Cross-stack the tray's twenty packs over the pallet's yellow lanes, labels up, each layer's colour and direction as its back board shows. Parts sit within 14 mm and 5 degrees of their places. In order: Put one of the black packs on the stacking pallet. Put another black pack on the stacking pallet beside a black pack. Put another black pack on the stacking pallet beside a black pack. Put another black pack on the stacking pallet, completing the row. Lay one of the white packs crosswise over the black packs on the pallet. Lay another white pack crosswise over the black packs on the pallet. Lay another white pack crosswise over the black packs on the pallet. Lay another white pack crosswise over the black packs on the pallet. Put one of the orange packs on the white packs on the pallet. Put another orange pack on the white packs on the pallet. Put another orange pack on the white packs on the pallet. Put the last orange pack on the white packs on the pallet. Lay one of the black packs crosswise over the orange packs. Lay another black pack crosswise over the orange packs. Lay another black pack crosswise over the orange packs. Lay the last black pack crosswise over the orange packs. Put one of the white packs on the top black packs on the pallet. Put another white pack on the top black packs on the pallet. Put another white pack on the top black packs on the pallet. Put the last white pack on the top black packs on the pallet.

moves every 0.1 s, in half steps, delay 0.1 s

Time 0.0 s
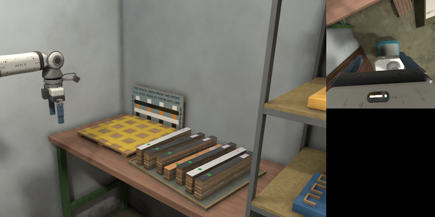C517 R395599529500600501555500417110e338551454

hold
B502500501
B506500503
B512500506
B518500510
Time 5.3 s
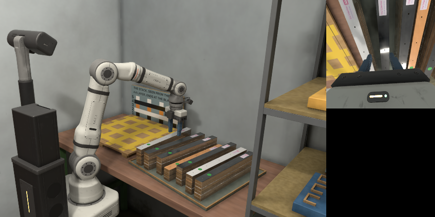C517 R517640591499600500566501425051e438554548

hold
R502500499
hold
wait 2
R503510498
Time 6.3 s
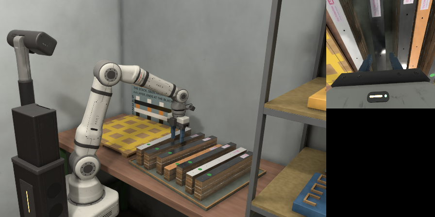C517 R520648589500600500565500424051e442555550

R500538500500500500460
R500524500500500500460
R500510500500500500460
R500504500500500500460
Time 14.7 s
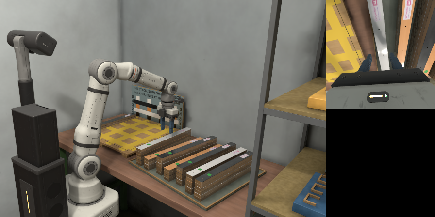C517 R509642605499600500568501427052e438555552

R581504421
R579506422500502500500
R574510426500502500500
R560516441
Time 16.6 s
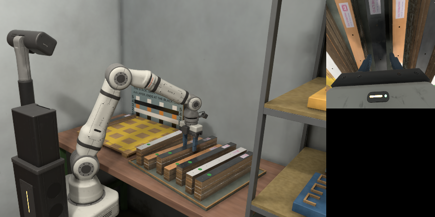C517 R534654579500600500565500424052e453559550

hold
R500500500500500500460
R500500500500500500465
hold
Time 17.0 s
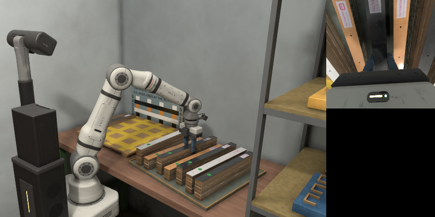C517 R534655579500600500565500424035e454559550

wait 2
R500476500
R498454501
R491444508
R481450519
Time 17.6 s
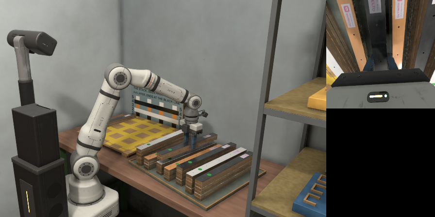C517 R534650579500600500565500424035e452559550

R462462540500498500500
R441472560
R427484576500496500500
R422490582
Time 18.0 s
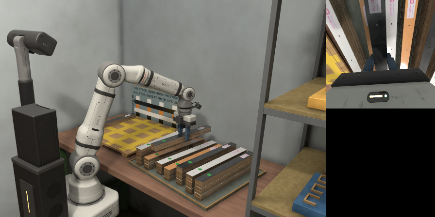C517 R525643589500600500566500425035e446556550

R420496583500496500500
R417498582
R420500583501496502500
R420502583501496502500
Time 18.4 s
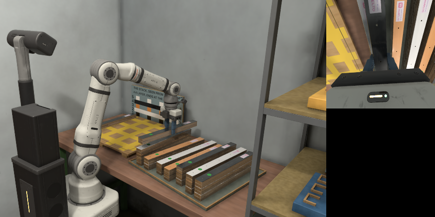C517 R509643606500600499568499426035e439555552

R420506583501496502500
R418506584502496499500
R418508584500496500500
R420510583501496502500
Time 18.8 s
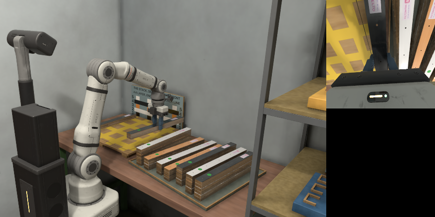C517 R495644620500600500570500428035e434555556

R420512583501496502500
R420512583503496501500
R420514583500496500500
R422516582500496500500
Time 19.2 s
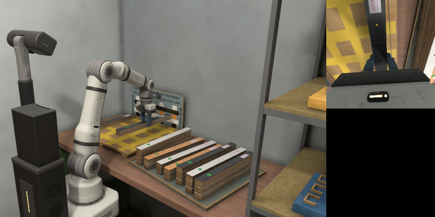C517 R476646640500600500572500430035e432556562

R420516583500496500500
R420518583501496502500
R423524584501496502500
R423528581501496502500
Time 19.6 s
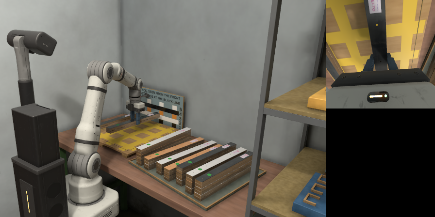C517 R460650656500600499574500432035e430559573

R426532577502496499500
R433536570
R452538551501498502500
R471536532501498502500
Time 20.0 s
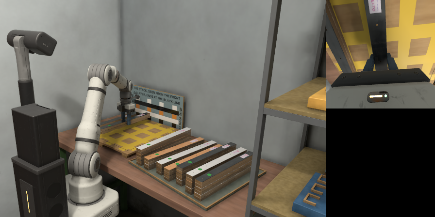C517 R446657672501600500575499434035e427564585

R488522515
hold
hold
hold
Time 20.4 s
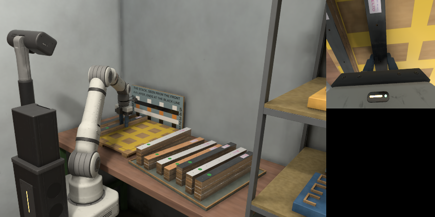C517 R443662674500600500575500434035e426567590

R500508500
R502516499
R502516499
R502510499500500500517
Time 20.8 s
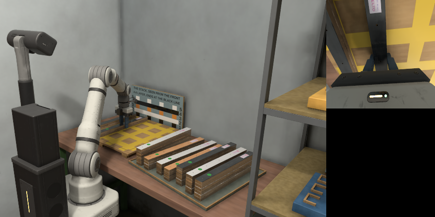C517 R443664674500600500575500434035e427567590

hold
hold
hold
hold
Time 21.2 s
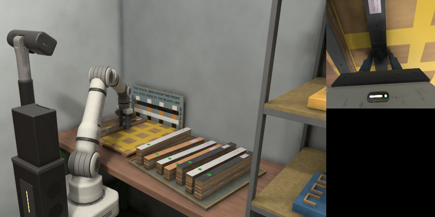C517 R443665674500600500575500434052e427568591

hold
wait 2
R500476500
R501454497
R510446486
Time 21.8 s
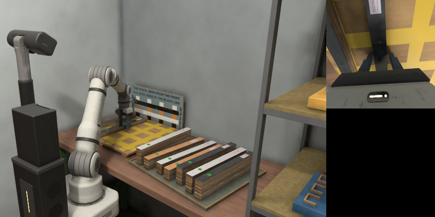C517 R443662674500600500575500434052e427567590

R525456472
R546464453500502500500
R563468435
R574472423500502500500
